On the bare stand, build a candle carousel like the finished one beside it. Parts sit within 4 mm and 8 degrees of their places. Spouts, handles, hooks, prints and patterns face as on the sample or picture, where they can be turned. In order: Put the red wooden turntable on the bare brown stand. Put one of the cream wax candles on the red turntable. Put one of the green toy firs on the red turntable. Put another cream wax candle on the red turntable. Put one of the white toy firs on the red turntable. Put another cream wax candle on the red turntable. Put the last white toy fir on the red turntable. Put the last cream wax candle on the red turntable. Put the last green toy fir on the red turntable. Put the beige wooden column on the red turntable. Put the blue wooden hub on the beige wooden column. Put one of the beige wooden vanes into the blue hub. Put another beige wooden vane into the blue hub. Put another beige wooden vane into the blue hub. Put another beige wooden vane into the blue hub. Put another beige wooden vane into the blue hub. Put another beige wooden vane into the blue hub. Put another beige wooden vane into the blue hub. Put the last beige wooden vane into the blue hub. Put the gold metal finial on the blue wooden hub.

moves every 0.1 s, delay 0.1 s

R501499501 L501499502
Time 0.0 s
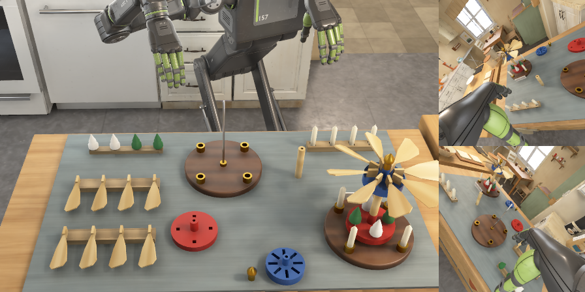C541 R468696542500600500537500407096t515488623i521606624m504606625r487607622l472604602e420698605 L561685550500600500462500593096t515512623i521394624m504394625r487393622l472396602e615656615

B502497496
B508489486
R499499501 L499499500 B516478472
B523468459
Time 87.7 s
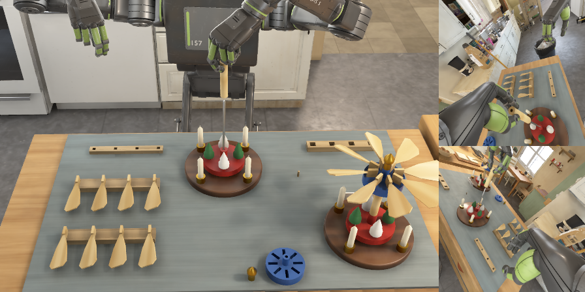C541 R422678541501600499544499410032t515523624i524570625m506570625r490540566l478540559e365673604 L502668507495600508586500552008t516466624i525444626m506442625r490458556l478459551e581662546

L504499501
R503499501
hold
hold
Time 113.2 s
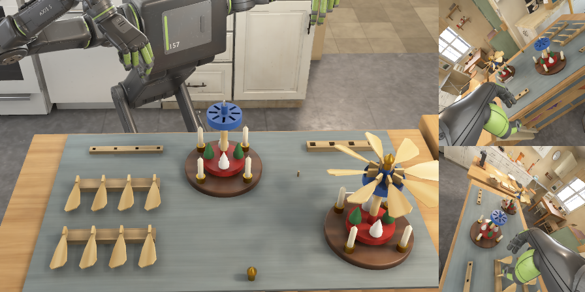C541 R451678514501600500587499451032t515523624i524570625m506570625r490540566l478540559e368673533 L565677584500600499497501600033t515477624i524429625m506430626r490460566l479461560e591679660

B499492520
hold
hold
hold
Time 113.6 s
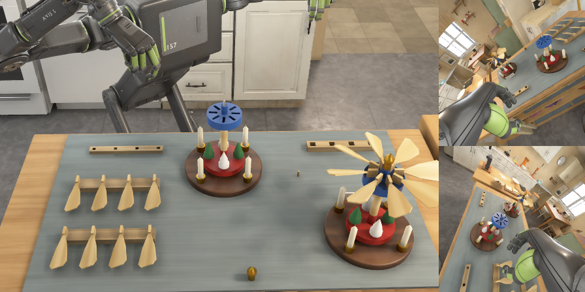C541 R453678513501600500589499454032t515523624i524570625m506570625r490540566l478540559e370673529 L565677587500600499494501600033t515477624i524429625m506430626r490460566l479461560e588679664

hold
hold
hold
hold
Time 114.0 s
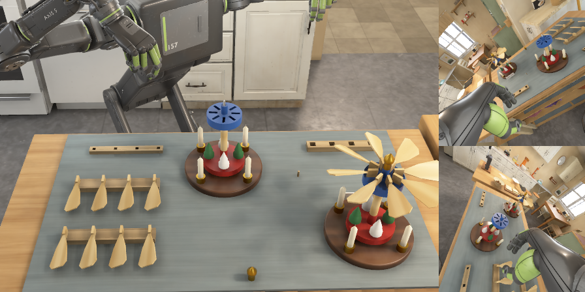C541 R453678514501600500589499454032t515523624i524570625m506570625r490540566l478540559e370673529 L565677587500600499494501600033t515477624i524429625m506430626r490460566l479461560e588679664

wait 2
Rt500499500i500502500m500499499
Rt500491502i499512502m499489492
Rt500478502i496524502m499478477
Rt500470499i496530498m499478463
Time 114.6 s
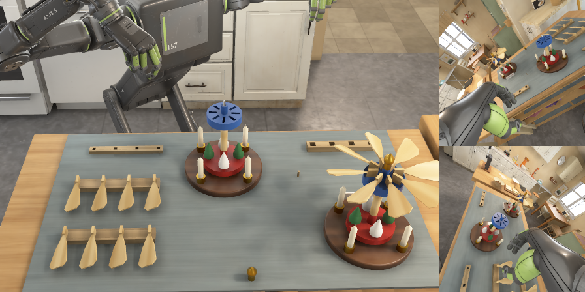C541 R453678514501600500589499454038t515518626i523578627m506563620r490540566l478540559e369673529 L565677587500600499494501600033t515477624i524429625m506430626r490460566l479461560e588679664

Rt501474497i495522496m498487462
Rt500485497m500494474
Rt500493498
Ri497504498m501499495
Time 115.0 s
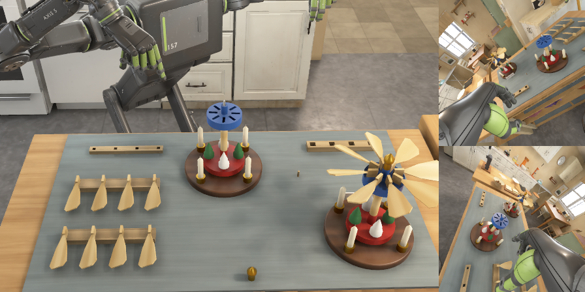C541 R453678514501600500589499454070t515489623i518603625m505545578r490540566l478540559e369673529 L565677587500600499494501600033t515477624i524429625m506430626r490460566l479461560e588679664

Rt500501500i497499500
R500504493500499500500t500513501i498488500
R501512481500498500500t500516501i499488500
R501521468500496500500t500515501i500489500
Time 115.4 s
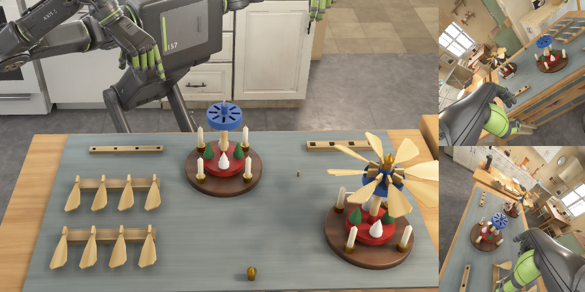C541 R453680511501600500589499455059t515495624i515595626m506544575r490540566l478540559e369674528 L565677587500600499494501600033t515477624i524429625m506430626r490460566l479461560e588679664

R502529459501493500500t500513500i500489500
R502533454501491499500t500514500i500487500
R503535452500490499500t500513500i500489500
R503536452500490500500t500511500i500488500
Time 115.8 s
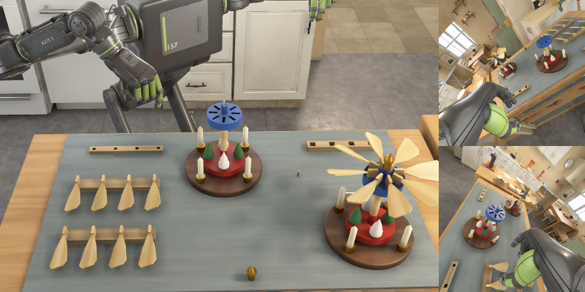C541 R454693493501600501594499466034t515513624i515580625m506544575r490540566l478540559e371679526 L565677587500600499494501600033t515477624i524429625m506430626r490460566l479461560e588679664

R503535454500489500500t500509500i500488500
R503536454500489500500t500508500i500487500e519504486
R504536454500489500500t500509500i500494500e525502484
R504537454500489499500t500509500i500494500
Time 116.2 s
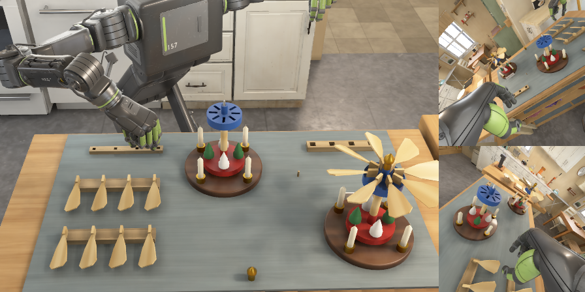C541 R456709472500600503598500481016t515524625i515566626m506544574r490540566l478540559e380681519 L565677587500600499494501600033t515477624i524429625m506430626r490460566l479461560e588679664

R504538455499490499500t500503499i500495499m500500499r500500499
R503539458499491500500t500506498i501489497m500500497r500500497l501500498
R503540462499492500500t500501499i500497499m500499500r500500499l501499500
R503537472499494500500t501506499i501495499m500500499r500500499l500500499
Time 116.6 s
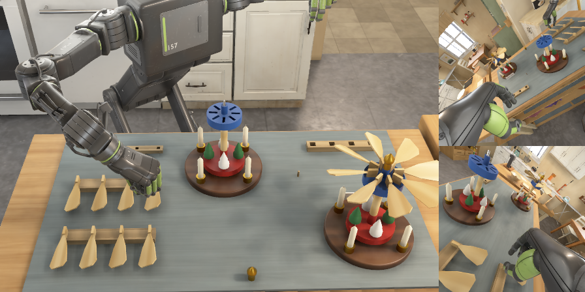C541 R457727453500600504600500496004t515532623i516557624m506544573r490540565l479540559e398687511 L565678587500600499494501600033t515477624i524429625m506430626r490460566l479461560e588679664

R502531485499497500500t501510498i501493498m500500497r500500497l500500497
R500519495499499500500t499499501i499504501m500500501r500500501l500500501
R499507499t500499501i500502501m500500502l500500501
R499500501t499494502i499508502r500500502
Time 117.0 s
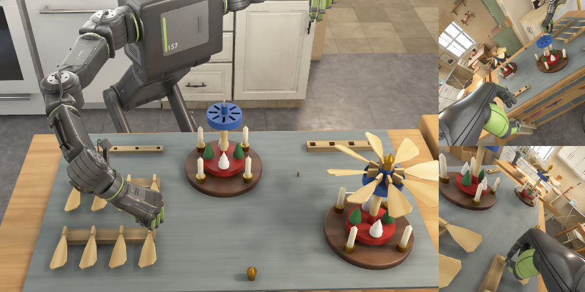C541 R458739446500600504600500501000t515536623i516556624m506543572r490540564l479539558e405692509 L565678587500600499494501600033t515477624i524429625m506430626r490460566l479461560e588679664

Rr500501501l500500501
hold
R500502501r500500501
R500508502500499501500
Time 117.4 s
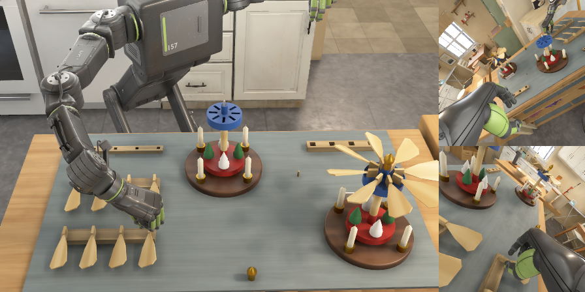C541 R458739446500600503600500501005t515532624i516561625m506544574r490540566l478539559e404692509 L565677587500600499494501600033t515477624i524429625m506430626r490460566l479461560e588679664

R500511503
R500511502
R499508501
hold
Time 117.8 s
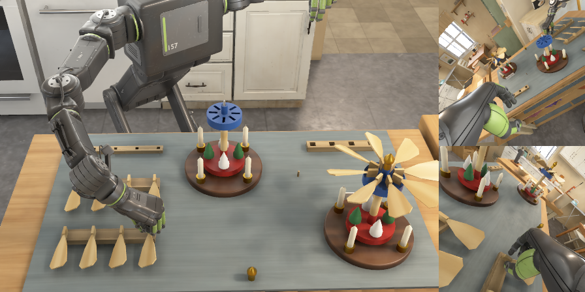C541 R458744447499600503600501502005t515532624i516561625m506544574r490540566l478539560e405694509 L565678587500600499494501600033t515477624i524429625m506430626r490460566l479461560e588679664

hold
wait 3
R499498500
hold
hold
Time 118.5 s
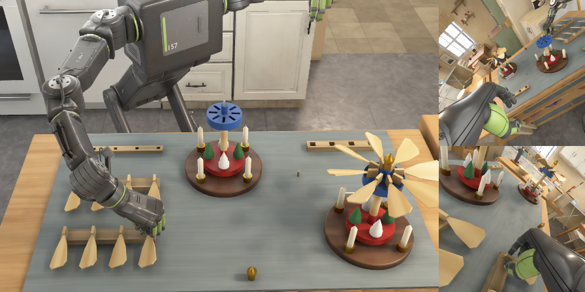C541 R458744447499600503600501502005t515532624i516561625m506544574r490540566l478539560e405694509 L565678587500600499494501600033t515477624i524429625m506430626r490460566l479461560e588679664

Rt500502500
Rt500505500i500496500
Rt500505500
Rt500505500i500496500
Rt500505500i500496500
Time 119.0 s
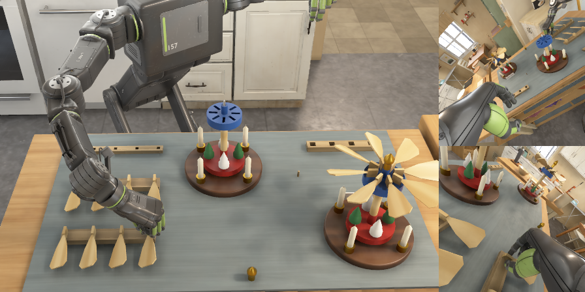C541 R458744447499600503600501502000t515537624i516558625m506544574r490540566l478539560e405694509 L565678587500600499494501600033t515477624i524429625m506430626r490460566l479461560e588679664

Rt500505500i500496500
Rt500503499i500498499
Rt501508497i502492497m500500498r500500498l500500499
Rt501513494i502487494m500500497r500500497l501500497
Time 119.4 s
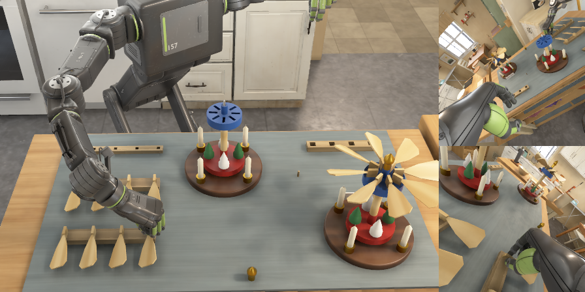C541 R458744447499600503600501502000t515539625i516557626m506544574r490540566l478539560e405694509 L565678587500600499494501600033t515477624i524429625m506430626r490460566l479461560e588679664

R499490501t502514494i503486494m500500497e500492499
R500475502500499500500i502486495m500500497r500500497l501501497
R505462508499496499500m500500497r500500497l501500497
R513456518499491499500m500500497r500500497l500500498
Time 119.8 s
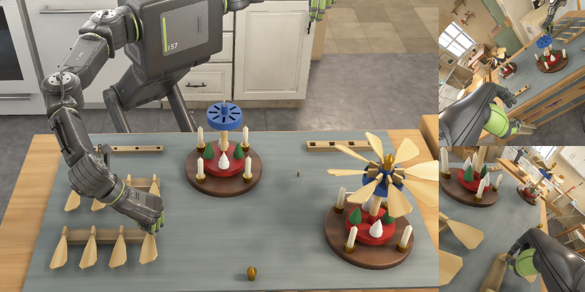C541 R458738447499600503600501503000t515540624i516556625m506544570r490540563l479540556e404689509 L565677587500600499494501600033t515477624i524429625m506430626r490460566l479461560e588679664

R521454528499487498500m500500497r500500497l500500498
R527456534499486498500
R530460536499486498500t502514495m500500497r500501497l500501498e503483501
R532462537499486498500e508483500
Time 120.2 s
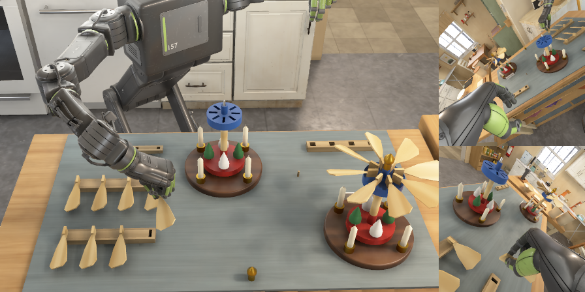C541 R468719459502600501598498522000t515540624i516555625m506544567r491540559l479540554e404682510 L565677587500600499494501600033t515477624i524429625m506430626r490460566l479461560e588679664

R533464538499486498500m500500497l500501498e511485500
R533466538499486498500r499501499e516485499
R534467538499487498500
R535468538499488499500m500501499r499501499l500501499
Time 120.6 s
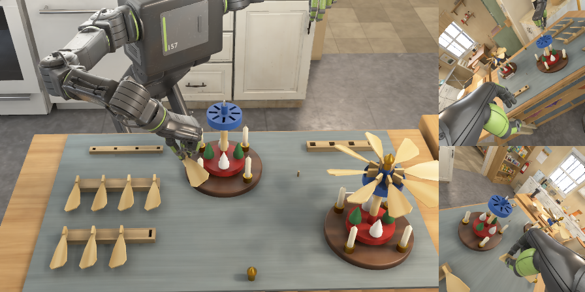C541 R483704475504600500591496542000t515540624i516555625m506544564r490541557l479541552e410676510 L565678587500600499494501600033t515477624i524429625m506430626r490460566l479461560e588679664

R535470539500489499500
R535472541500490498500e524487501
R533479538500491498500r500502499e521487503
R529486534499493499500
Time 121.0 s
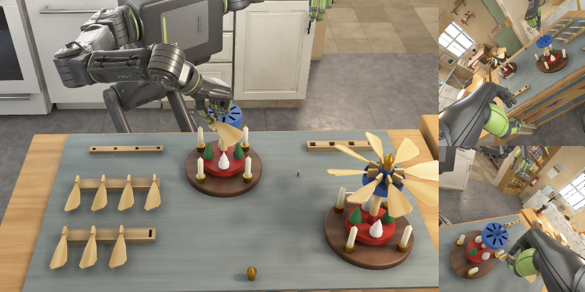C541 R499691492506600499583495556000t515540624i516555625m506545563r490542556l478542551e420670511 L566677587500600499494501600033t515477624i524429625m506430626r490460566l479461560e588679664

R520499525500496499500
R509511513
R502513504
R499507500500500500500
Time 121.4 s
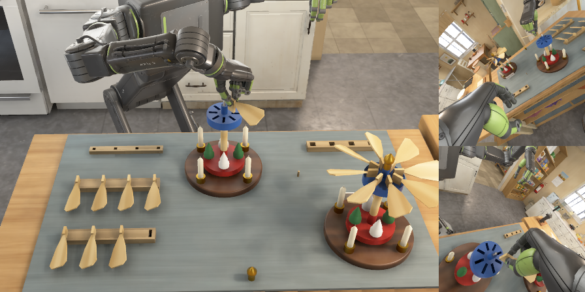C541 R507692501507600499579495561000t515540624i516555625m506545563r490543556l478542551e422671510 L566678587500600499494501600033t515477624i524429625m506430626r490460566l479461560e588679664

hold
hold
hold
hold
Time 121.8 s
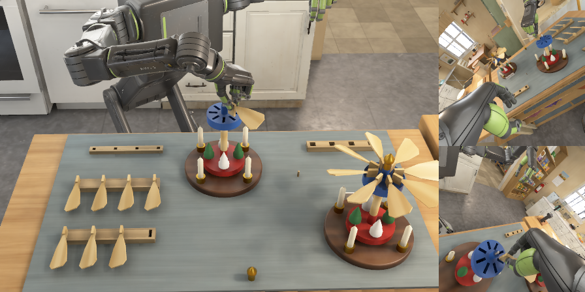C541 R507693501507600499579495561000t515540624i516555625m506545563r490543556l478542551e422671510 L566678587500600499494501600033t515477624i524429625m506430626r490460566l479461560e588679664

R498499500
R497499500
hold
R498499500
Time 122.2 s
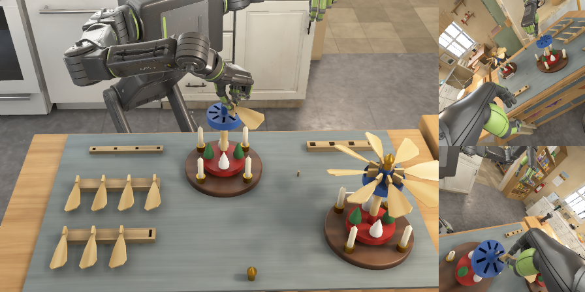C541 R507693500507600499579495561000t515540624i516555625m506545563r490543556l478542551e422671510 L566678587500600499494501600033t515477624i524429625m506430626r490460566l479461560e588679664

hold
hold
R500500500501499499500
R501502499502499499500
R501503499
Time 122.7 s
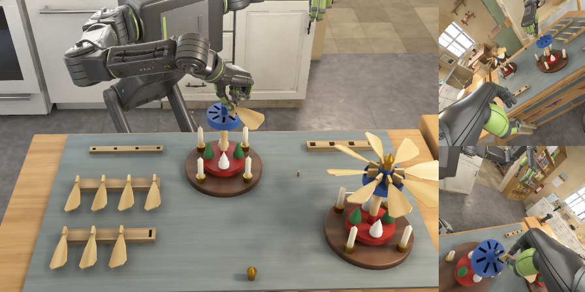C541 R507694500508600501579493561000t515540624i516555625m506545563r490543556l478542551e423672510 L566678587500600499494501600033t515477624i524429625m506430626r490460566l479461560e588679664

R500503500
R499502500
R498502501
R498504501
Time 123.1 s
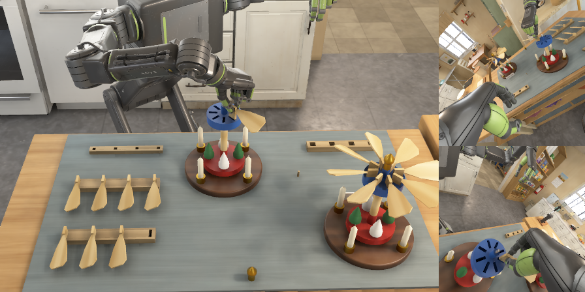C541 R508696500508600501579493561000t515540624i516555625m506545563r490543556l478542551e423673510 L566678587500600499494501600033t515477624i524429625m506430626r490460566l479461560e588679664

R498505500
R498506500
R499508501
R499507501
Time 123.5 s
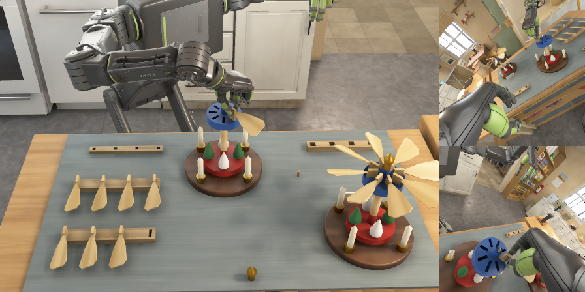C541 R508698500508600501579493561000t515540624i516555625m506545563r490543556l478542551e422674510 L565678587500600499494501600033t515477624i524429625m506430626r490460566l479461560e588679664

hold
hold
R498505499t503516495i503483493
R498508499t504521492i504478490
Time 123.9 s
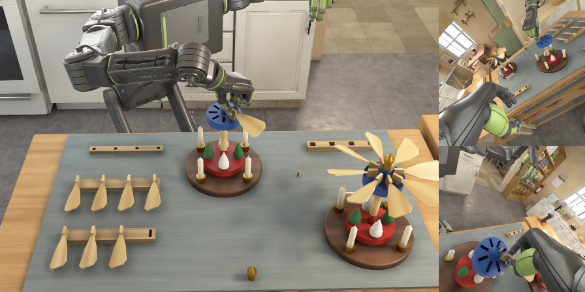C541 R508699500508600501579493561000t515540624i516555625m506545563r490543556l478542551e422674510 L566678587500600499494501600033t515477624i524429625m506430626r490460566l479461560e588679664

R498510500t504521491i504477489
R498509500t504521491
R498507500
hold
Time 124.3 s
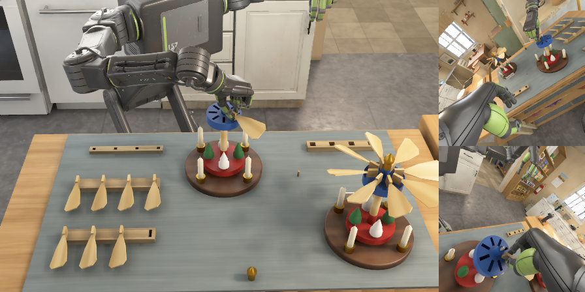C541 R508700500508600501579493561000t515541624i518555625m506545563r490543556l478542551e421676509 L566678587500600499494501600033t515477624i524429625m506430626r490460566l479461560e588679664

R498502500e499497501
R498499500
R498499500
hold
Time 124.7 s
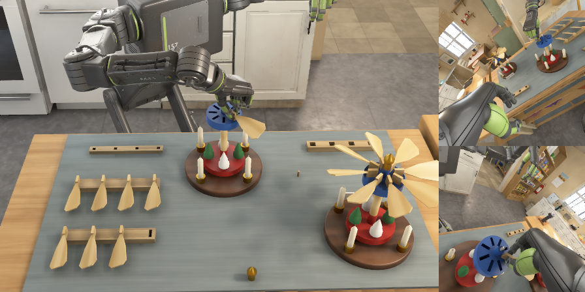C541 R508700500508600501579493561000t516541624i518555625m506545563r490543556l478542551e421674510 L566678587500600499494501600033t515477624i524429625m506430626r490460566l479461560e588679664

hold
Rt503517493i502481491
Rt501507498i500492497
Rt500499500i501501500
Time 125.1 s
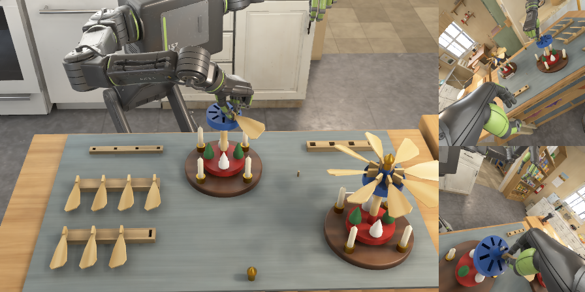C541 R507700500508600501579493561000t515540624i516556625m506545563r490543556l478542551e421674510 L566678587500600499494501600033t515477624i524429625m506430626r490460566l479461560e588679664

Rt500497500i501503500
Rt501496500i501505500
Rt500496500
Rt500496500i500502500m500500502r500499501l500499501
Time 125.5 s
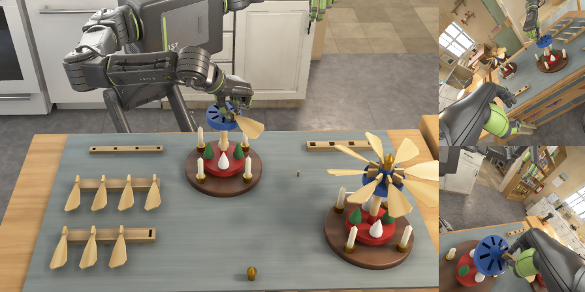C541 R507700500507600501579493561002t516536624i518560625m506545563r490543556l478542551e421674510 L566678587500600499494501600033t515477624i524429625m506430626r490460566l479461560e588679664

Ri499500500m500499505r500499502
R499497501t500498500m500498507r500498506l501498505
R499488501i499500500m500498505r500499504l501499504
R497478500t500499500i499501500m500499504r500499507l501499506
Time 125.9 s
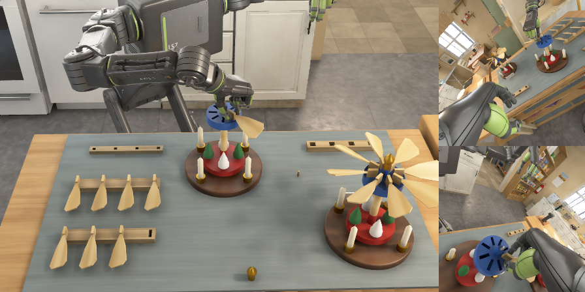C541 R507698500507600501579493561004t515533624i517561625m506543570r490541561l479540555e422674510 L565678587500600499494501600033t515477624i524429625m506430626r490460566l479461560e588679664

R489479494500501500500m500499503r500499505
R478487487500503500500m500500502l500499504
R467499478500505500500i499500500m500500502
R459509471500507501500m500501502r500500501e471506500
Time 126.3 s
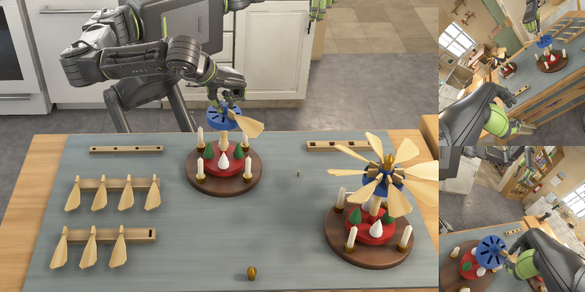C541 R499693494507600501581493558004t515533624i516562625m506543573r490540565l479539559e417673510 L566678587500600499494501600033t515477624i524429625m506430626r490460566l479461560e588679664

R456517468501509502500e468508502
R456520468501510502500e469510503
R458523467501511502500e473513503
R460523467501512502500e476512504
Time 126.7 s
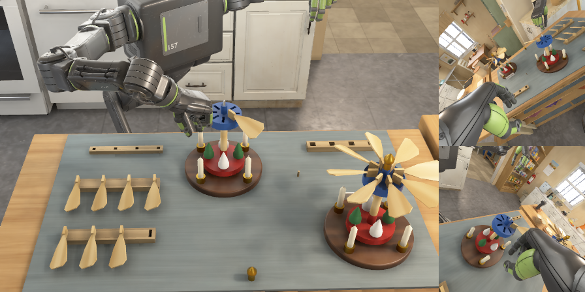C541 R480702480505600502589495545005t515533624i515562625m506543574r490540566l478539560e404677511 L565678587500600499494501600033t515477624i524429625m506430626r490460566l479461560e588679664

R461525468500513502500e479511503
R461526467500513502500e482511503
R461527467501513502500e486511503
R462527468501513502500e490510502
